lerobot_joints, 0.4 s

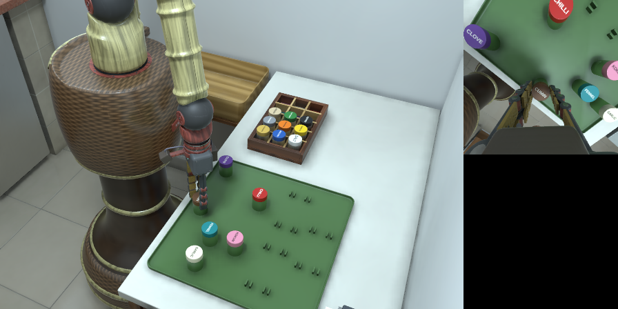R joints 35 20 42 104 0 14 -76, 389 -249 801, 0 0 -100, 66 -75 0, 39. Torso joints 262. Camera 763 -1010 1702, -26 70 -66, 94 35 0
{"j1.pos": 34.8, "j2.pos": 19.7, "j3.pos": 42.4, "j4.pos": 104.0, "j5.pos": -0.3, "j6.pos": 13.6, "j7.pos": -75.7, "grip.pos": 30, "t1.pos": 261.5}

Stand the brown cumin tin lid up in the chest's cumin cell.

{"j1.pos": 33.2, "j2.pos": 12.4, "j3.pos": 39.4, "j4.pos": 108.4, "j5.pos": -0.5, "j6.pos": 19.2, "j7.pos": -74.0, "grip.pos": 27, "t1.pos": 261.6}
